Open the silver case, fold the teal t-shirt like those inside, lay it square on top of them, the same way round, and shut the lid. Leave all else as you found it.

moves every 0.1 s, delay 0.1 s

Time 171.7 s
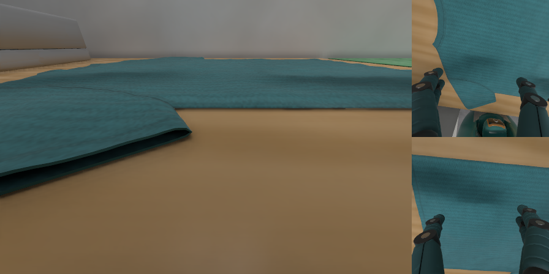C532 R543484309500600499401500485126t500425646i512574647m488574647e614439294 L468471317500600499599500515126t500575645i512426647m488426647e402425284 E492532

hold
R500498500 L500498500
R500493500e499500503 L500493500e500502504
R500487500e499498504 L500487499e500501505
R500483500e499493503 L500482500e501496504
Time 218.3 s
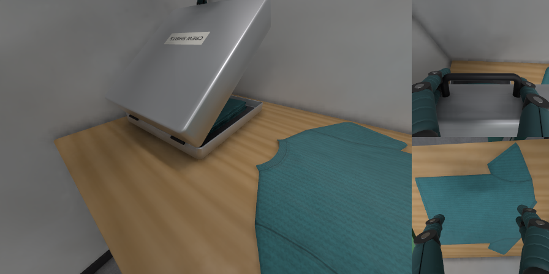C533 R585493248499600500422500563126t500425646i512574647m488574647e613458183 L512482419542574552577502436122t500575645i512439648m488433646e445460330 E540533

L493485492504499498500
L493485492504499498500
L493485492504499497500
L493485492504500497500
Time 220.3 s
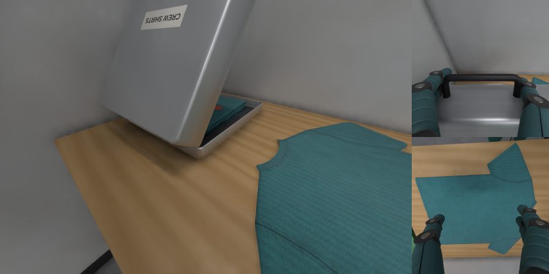C533 R585493248500600500422500563126t500425646i512574647m488574647e613458183 L494458397554550568577503436121t500576645i512441648m488434646e403454319 E540533

hold
hold
L498492498502499499500
L496490495503499498500
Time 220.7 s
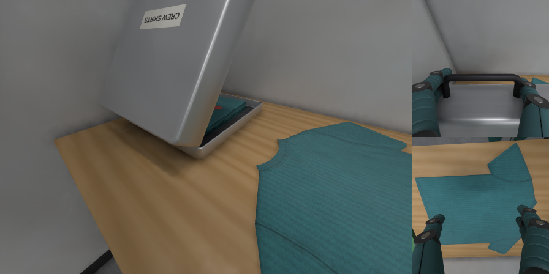C533 R585493248500600500422500563126t500425646i512574647m488574647e613458183 L493458396554549568577503436121t500576645i512441648m488434646e402454319 E540533

L494489492503499498500
L492488490503499498500
L491488488504500497500
L490486487505500497500
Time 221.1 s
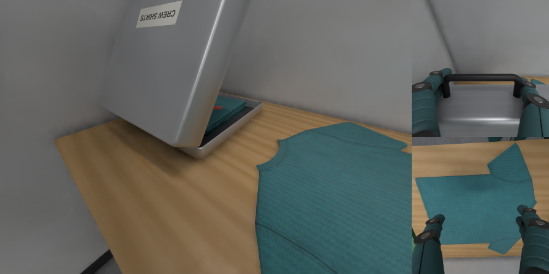C533 R585493248500600500422500563126t500425646i512574647m488574647e613458183 L489455391556544570577503436121t500576645i512441648m488434646e396452314 E540533

L489486486505499497500
L489487485505499497500
L488487484505499497500
L488487484505500497500
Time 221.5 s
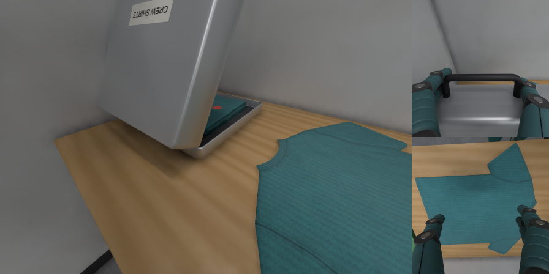C533 R585493248500600500422500563126t500425646i512574647m488574647e613458183 L485452386558538573577504437121t500576645i512441648m488434646e388447306 E540533

L488488483505500497500
L488488483505499497500
L488489483505499497500
L488489483505500497500
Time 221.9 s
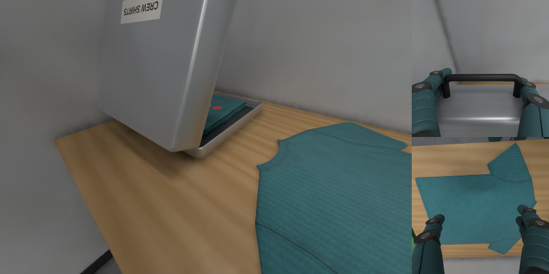C533 R585493248499600500422500563126t500425646i512574647m488574647e613458183 L480448379559530575578504437121t500576645i512441648m488434646e382439295 E540533

L489490483505500497500
L489490484505499497500
L490491484504499497500t500466507i500520502
L490492485504500498500
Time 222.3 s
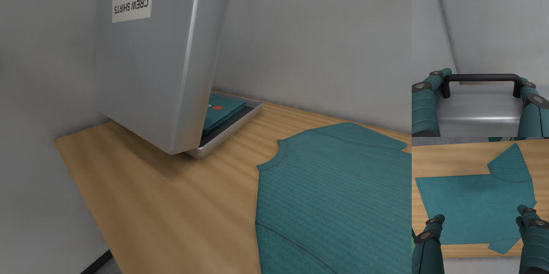C533 R585493248500600500422500563126t500425646i512574647m488574647e613458183 L474446372560523576578503437121t500575645i512441648m488434646e378434284 E540533

L491492486504500498500
L492493487504499498500
L493494488504499498500
L495494490503500498500
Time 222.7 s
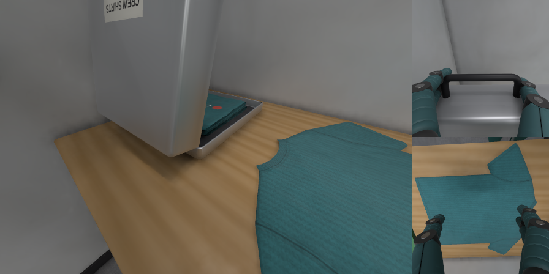C533 R585493248500600500422500563126t500425646i512574647m488574647e613458183 L470445366561517577578504437121t500575645i512440648m488434646e375434277 E540533

L498495494
hold
L501496499
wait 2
L502496500
B499500500
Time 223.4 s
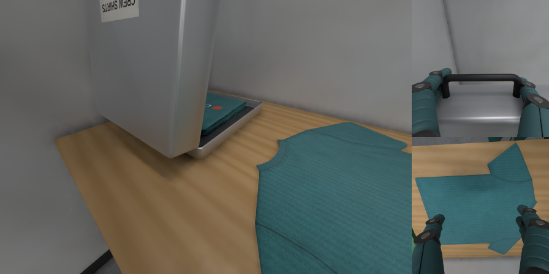C533 R585493248500600500422500563126t500425646i512574647m488574647e613458183 L469444366562516577578504437121t500575645i512440648m488433646e374434275 E540533

L503496501 B498500500
L503496502 B497500500
L504496502 B497500500
L504496503 B496500500
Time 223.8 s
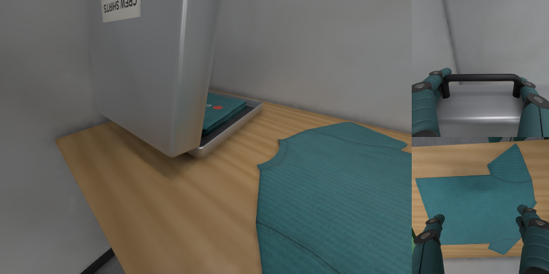C533 R585493248500600500422500563126t500425646i512574647m488574647e613458183 L470444366561516577578504437121t500575645i512440648m488433646e374434277 E540533

L505496504 B495500500
L506496505501499500500 B493500500
L506496505 B493500500
L506496506 B492500500
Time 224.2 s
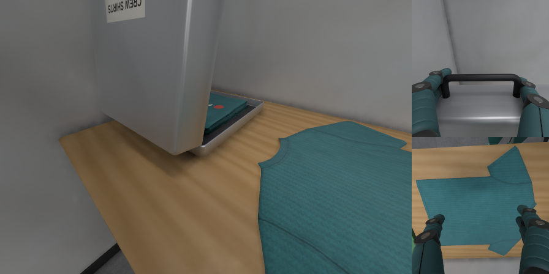C533 R585493248500600500422500563126t500425646i512574647m488574647e613458183 L472444368561516577578504437121t500575645i512440648m488433646e375435280 E540533

L507496507 B491500500
L507496507 B490500500
L507496508 B490500500
L508496508 B489500500
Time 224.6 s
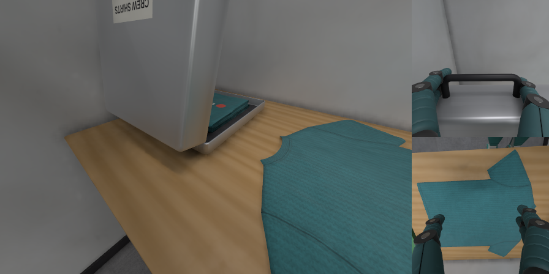C533 R585493248500600500422500563126t500425646i512574647m488574647e613458183 L474444372562516577578504437121t500575645i512440648m488434646e377436284 E540533

L509496510 B489499500
L509496510 B488499500
L510496510 B487500500
L510495510m500534504 B486500500
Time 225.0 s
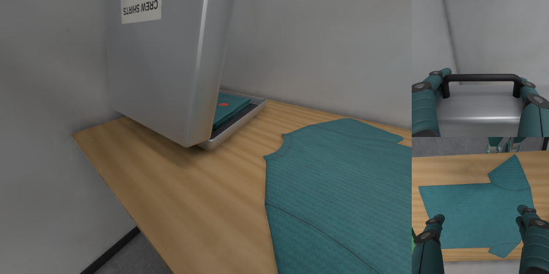C533 R585493248500600500422500563126t500425646i512574647m488574647e613458183 L478444377562516577578504437121t500575645i512440648m488434646e379438291 E540533

L510495510 B486500500
L510496511 B485500500
L511496512 B485500500
L510496512 B484500500
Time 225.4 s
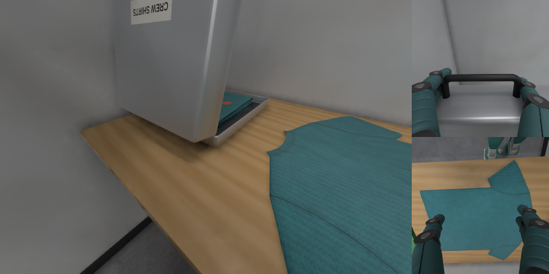C533 R585493248500600500422500563126t500425646i512574647m488574647e613458183 L482444382562516577578504437121t500575645i512440648m488433646e383441297 E540533

L511496512 B484500500
L510496512 B484500500
L510496513 B483500500
L511496513 B483500500
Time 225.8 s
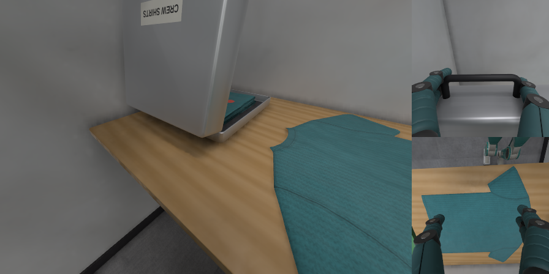C533 R585493248500600500422500563126t500425646i512574647m488574647e613458183 L486444387562516577578504437120t500575645i512441648m488434646e386445303 E540533

L510496513 B483500500
L511496513 B483499500
L511497514 B482499500
L511497513 B482500500
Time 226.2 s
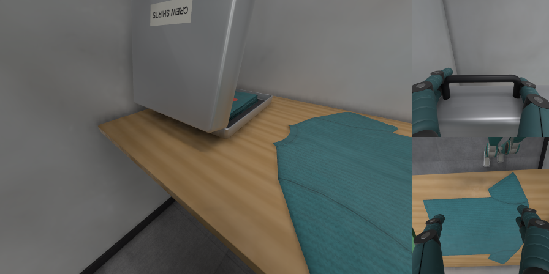C533 R585493248500600500422500563126t500425646i512574647m488574647e613458183 L491444393562515577577504437120t500575645i512442648m488434646e391449310 E540533

L511497513i500517501 B482500500
L511498513 B483500500
L511499514 B483500500
L511499514i500514501 B483500500
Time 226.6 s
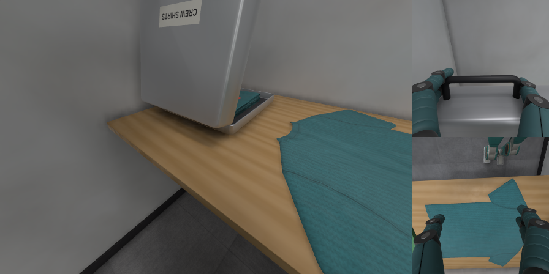C533 R585493248500600500422500563126t500425646i512574647m488574647e613458183 L496444399562515577577505437119t500575645i512444648m488434646e397452315 E540533

L511499513499498500500 B483500500
L510499513 B483500500
L510499513 B483500500
L510499513 B483500500
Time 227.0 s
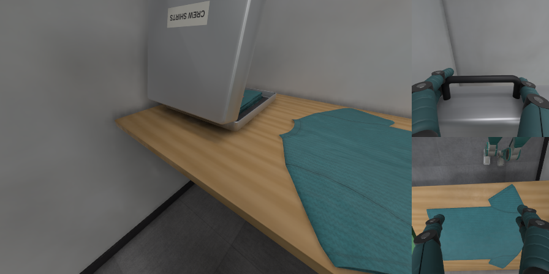C533 R585493248499600500422500563126t500425646i512574647m488574647e613458183 L501443405562516577577505437119t500575645i512444648m488434646e404455321 E540533

L509499513 B484500500
L509499512 B484499500
L509499512 B485499500
L509499512 B485500500
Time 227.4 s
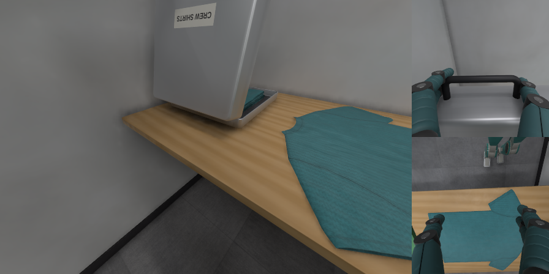C533 R585493248500600500422500563126t500425646i512574647m488574647e613458183 L505443410562516577577505437119t500575645i512444648m488434646e410456323 E540533

L509499511 B486500500
L508499511 B486500500
L508499511e513498504 B487500500
L507499510 B488500500
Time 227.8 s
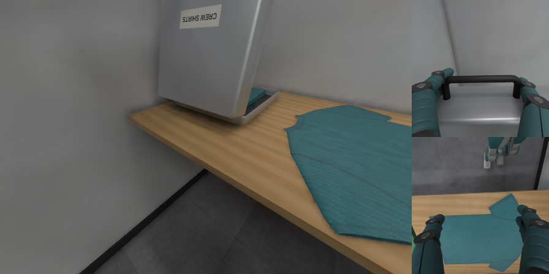C533 R585493248499600500422500563126t500425646i512574647m488574647e613458183 L508443414562515577577505437119t500575645i512444648m488434646e416457326 E540533

L506499510 B488500500
L506499509 B489500500
L506499509 B489500500
L505499508 B490500500
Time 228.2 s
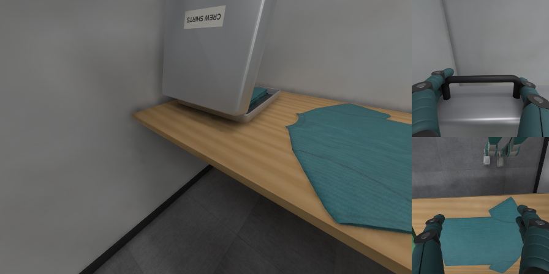C533 R585493248499600500422500563126t500425646i512574647m488574647e613458183 L512443418562516577577505437119t500575645i512444648m488434646e421457327 E540533

L504499508 B491500500
L504500507 B492500500
L504500507 B493500500
L503500506 B494500500
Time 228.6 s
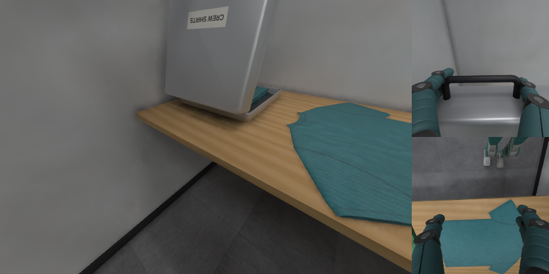C533 R585493248500600500422500563126t500425646i512574647m488574647e613458183 L514443421562515577577505437119t500575645i512444648m488434646e425457328 E540533

L502500505 B495500500
L502500505 B495500500
L502500504 B496500500
L501500503 B497500500
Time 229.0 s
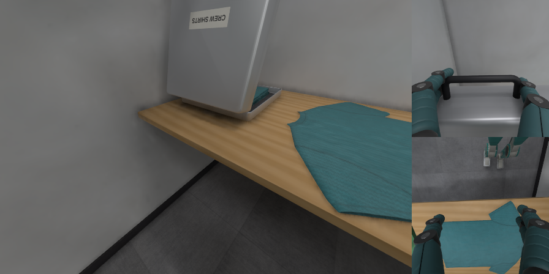C533 R585493248499600500422500563126t500425646i512574647m488574647e613458183 L515443422562515577577505437119t500575645i512444648m488434646e427457329 E540533

L500500503
L500500503
hold
hold
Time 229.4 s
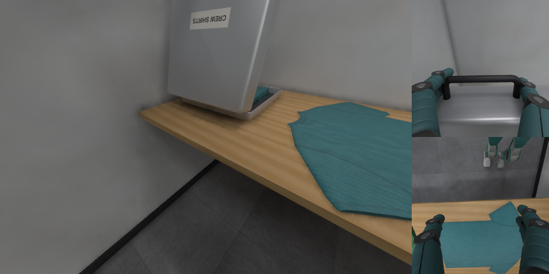C533 R585493248499600500422500563126t500425646i512574647m488574647e613458183 L515443423562515577577505437119t500575645i512444648m488434646e427457329 E540533

hold
R500500500 L497497497501500499500
L494495493502500498500
L492495490502499498500
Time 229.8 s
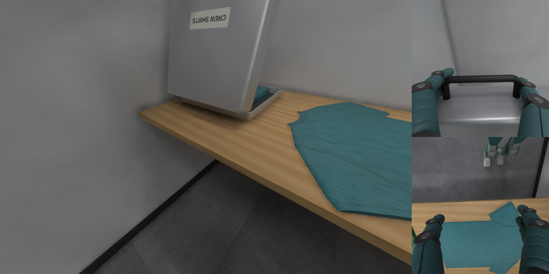C533 R585493248499600500422500563126t500425646i512574647m488574647e613458183 L514443422563514577577505436119t500575645i512444648m488434646e425457328 E540533

R499499500 L491495488503499498500
L491494487503500497500t500465507i500513501
L490494486504500497500
L490495485504499497500
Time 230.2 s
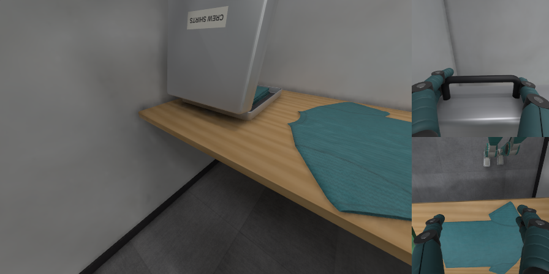C533 R585493248499600500422500563126t500425646i512574647m488574647e613458183 L510442415563508577577505437119t500575645i512444648m488434646e417458326 E540533

L489495484504499497500
L489495484504500497500
L489495484504500497500
L489496484504499497500
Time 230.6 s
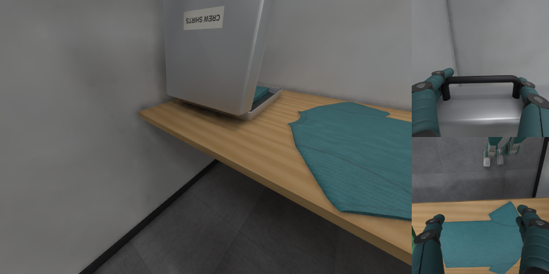C533 R585492248500600500422500563126t500425646i512574647m488574647e613458183 L506441410563502577577505437118t500574645i512445648m488433646e409460323 E540533

L489496484503499497500t500467507i500510501
L489497484503499497500
L490497485503499497500t500469507i500508501m500534504
L491497486503499497500i500507501
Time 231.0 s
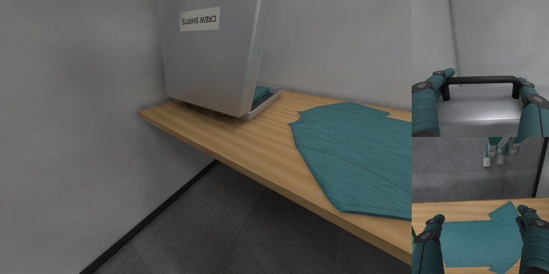C533 R585492248500600500422500563126t500425646i512574647m488574647e613458183 L501441403563495577577506437118t500574645i512446648m488433646e402462320 E540533

L492497488503499498500t500470507m500534504
L493497489502499498500t500468507
L494497490502499498500e492508496
hold
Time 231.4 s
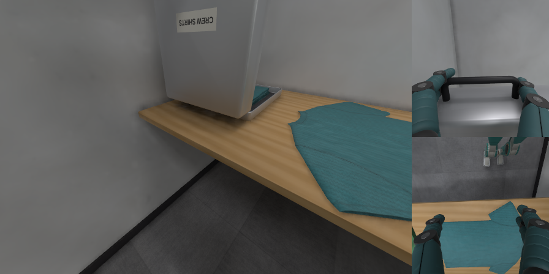C533 R585493248500600500422500563126t500425646i512574647m488574647e613458183 L498441399564490577577506437117t500573646i512447649m488432646e397464318 E540533

L499497497t500467507m500536504
hold
hold
Lt500467506m500538503
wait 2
L499497498t500469506i500506501
L498498496t500470506m500537504
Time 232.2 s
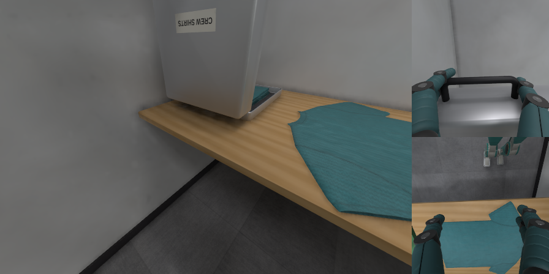C533 R585493248499600500422500563126t500425646i512574647m488574647e613458183 L497441399564490576577506436116t500573646i512447649m488432646e397465317 E540533

L497499495501498499500
L496500494e497509499
L496500494501499499500e497509499
L497501495t500469506i500505500m500539504
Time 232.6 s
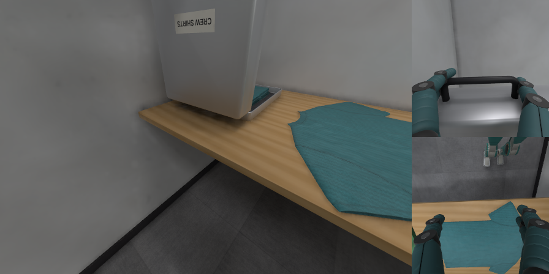C533 R585493248499600500422500563126t500425646i512574647m488574647e613458183 L496442397564487576577506436116t500573646i512448649m488432646e395468317 E540533

L498502495500498499500
L501498500500500500500
Lt500470506m500538504
Lm500540504
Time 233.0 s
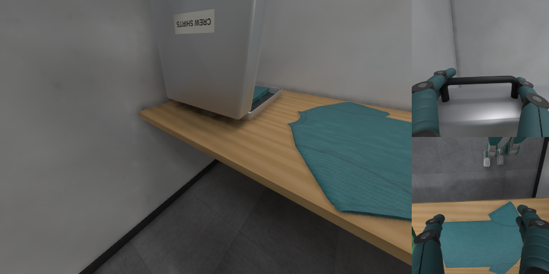C533 R585493248499600500422500563126t500425646i512574647m488574647e613458183 L496441397564487576577506436116t500573646i512448649m488431646e395468317 E540533

L500498499
hold
R500500499
Lt500472506i500503501m500537504
L499498497
L497498495501500499500
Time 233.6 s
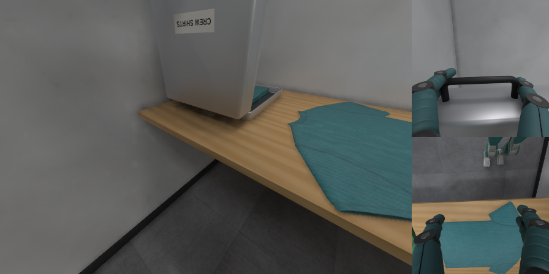C533 R585493248499600500422500563126t500425646i512574647m488574647e613458183 L495441396564487576577506436116t500573646i512448649m488431646e395468316 E540533

L496498494t500470506i500504500m500539504
L497498494501500499500t500468506i500506500m500541503
L497498494501499499500
L497499494501500499500t500470506i500505501m500539504
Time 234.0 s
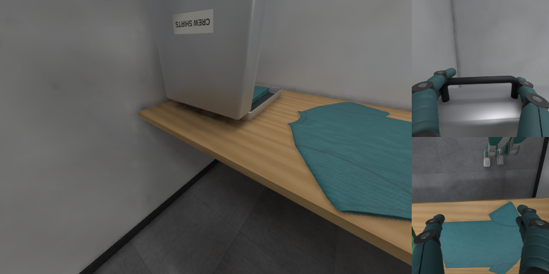C533 R585493248499600500422500563126t500425646i512574647m488574647e613458183 L494442394564485576577506436116t500573646i512449649m488432646e393470315 E540533

L497499494501500499500t500472506i500503500m500538504
L497499494501499499500t500474506i500501500m500537504
L497500494501500499500
L497500494501500499500
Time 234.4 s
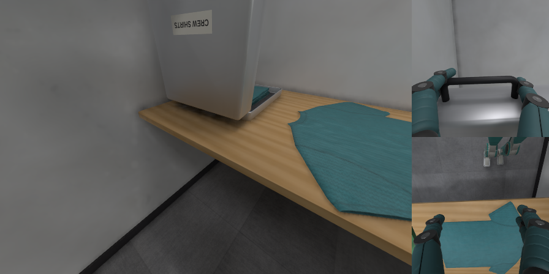C533 R585493248500600500422500563126t500425646i512574647m488574647e613458183 L492442392564482575577506436116t500573646i512448648m488431646e392475315 E540533

L497500495501499499500
L497500495501499499500
L497501494501500499500
L497502494501500499500t500474506i500501500m500536504
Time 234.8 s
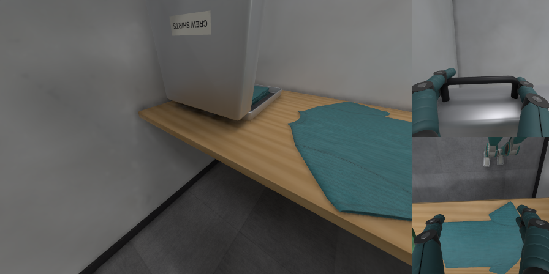C533 R585493248499600500422500563126t500425646i512574647m488574647e613458183 L491442390564480575577506436116t500573646i512448648m488431646e392480314 E540533

L497502495501499499500t500473506
L497502495
L497502495501500499500t500474506
L502499501500500500500
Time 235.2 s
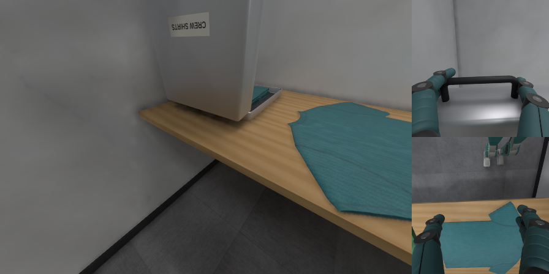C533 R585493248499600500422500563126t500425646i512574647m488574647e613458183 L489443388563478574577507436116t500573646i512447648m488431646e391485313 E540533

hold
L502499502m500538504
hold
hold
hold
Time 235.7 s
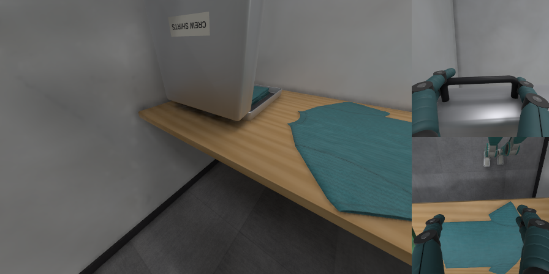C533 R585493248499600500422500563126t500425646i512574647m488574647e613458183 L490443389563479574577507436116t500573646i512447648m488431646e392485314 E540533

L500500499
L499501498501499499500m500537505
L498502496
L497502495501500499500
L497502495m500540504
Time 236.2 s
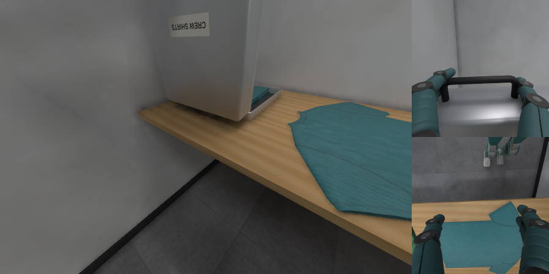C533 R585493248499600500422500563126t500425646i512574647m488574647e613458183 L489443388563477574577507436116t500573646i512447648m488431646e392488313 E540533

L497502496501499499500
L497502496
L497502496501500499500
L497502496501500499500
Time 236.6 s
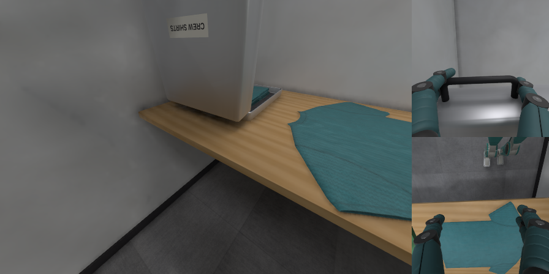C533 R585493248499600500422500563126t500425646i512574647m488574647e613458183 L487444386563475574577507437116t500573646i512447648m488431646e391491312 E540533

L497502496501499499500
L497502496501499499500
L497502496501500499500m500538504
L497502496501500499500m500539504
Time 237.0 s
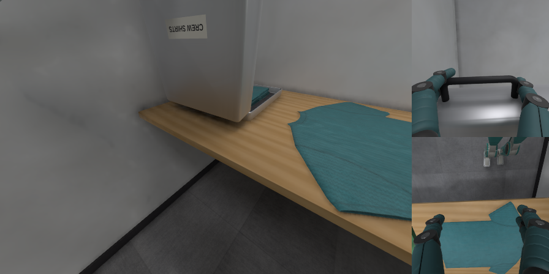C533 R585493248499600500422500563126t500425646i512574647m488574647e613458183 L486444384563473573577507437116t500573646i512447648m488431646e391496310 E540533

L497502496501499499500
L497502496501499499500
L497502496501499499500
L497502496501499499500
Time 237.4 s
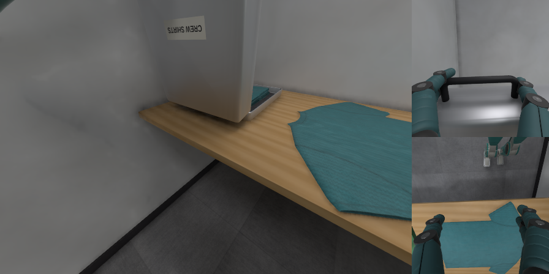C533 R585493248499600500422500563126t500425646i512574647m488574647e613458183 L485445382562472573577507437116t500573646i512447648m488431646e391500309 E540533

L497502496501500499500
L497502496501500499500
L497503496501499499500
L498503497501499499500
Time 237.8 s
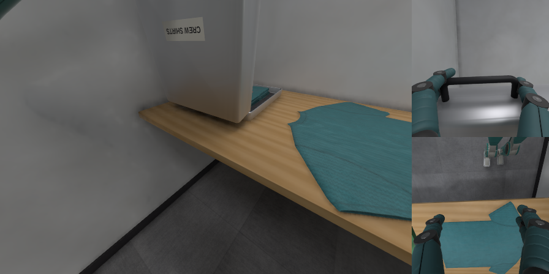C533 R585493248499600500422500563126t500425646i512574647m488574647e613458183 L483445380562470573577507437116t500573646i512447648m488431646e391504307 E540533

L498502497501499499500
L497503496501500499500
L497503496501500499500m500538504
L497503496501499499500t500475506m500540504
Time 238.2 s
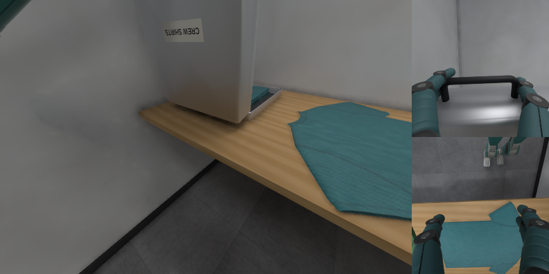C533 R585493248499600500422500563126t500425646i512574647m488574647e613458183 L481446378561467572577507437116t500573646i512447648m488431646e391507305 E540533

L498503497501499499500
L498503497501499499500m500538504
L498503496501500499500
L497503496501500499500e505514494
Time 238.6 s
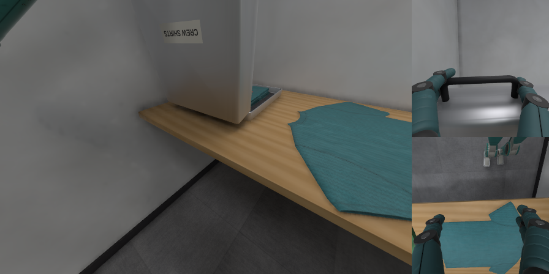C533 R585493248499600500422500563126t500425646i512574647m488574647e613458183 L480447376561465571578507437116t500573646i512447648m488431646e392511303 E540533

L498503496501499499500m500540504
L498503497501499499500
L498503497i500502500m500538504e503511495
L501499501e500500501
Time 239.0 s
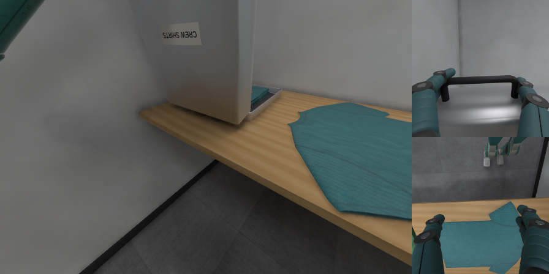C533 R585493248499600500422500563126t500425646i512574647m488574647e613459183 L479448375560463571578507437116t500573646i512447648m488431646e394516301 E540533

Le499496502
Lm500540504
hold
hold
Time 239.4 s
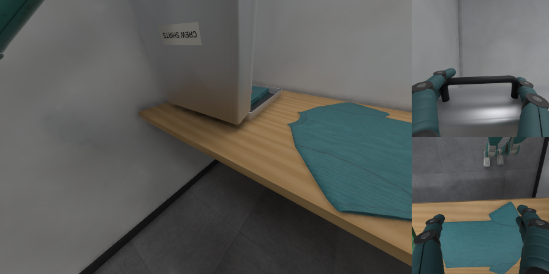C533 R585493248500600500422500563126t500425646i512574647m488574647e613459183 L479448375560464571578507437116t500573646i512448648m488431646e393514302 E540533

hold
L500499500t500477505m500537504
L499498498e503505499
L498497497501500499500t500478505i500501500m500536504e505508498
L500498500500500500500t500480505i500499500m500533504e499499500
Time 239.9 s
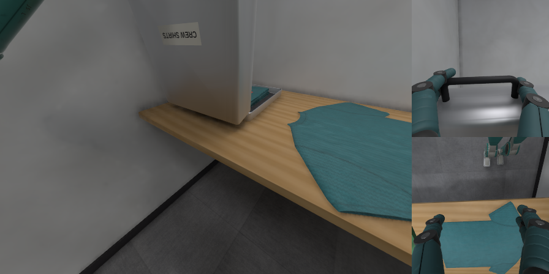C533 R585493248500600500422500563126t500425646i512574647m488574647e613459183 L479448375560464571578507437116t500573646i512448648m488432646e394516301 E540533

L500497499500500500500t500481505m500532504e498496501
Le499498501
hold
hold
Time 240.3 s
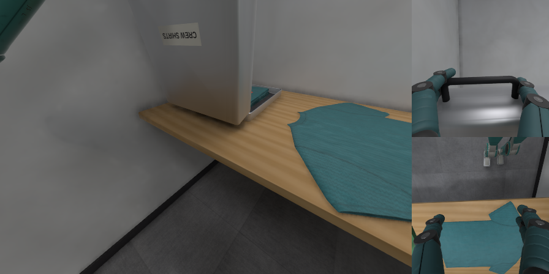C533 R585493248499600500422500563126t500425646i512574647m488574647e613459183 L479448375560464571578507437117t500574645i512448648m488432646e393515302 E540533

hold
L499497498501500500500t500485505m500525505
L499496497t500494502m500509503
Lt500501500m500499500
